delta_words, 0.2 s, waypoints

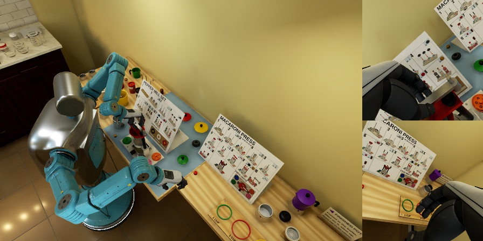R -38 875 417, 0 100 -1, 99 0 17, 36, tips 15 21 125, 24 72 126, 7 73 125. L -239 942 803, 6 100 -1, -75 3 -66, 11, tips 15 -34 124, 24 -59 126, 6 -60 125. Base. Camera 1199, 0 75 67, 100 0 0

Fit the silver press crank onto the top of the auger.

R open 1t500500500i500500500m500500500 L down 6 close 11t502486495i498509497m500505498
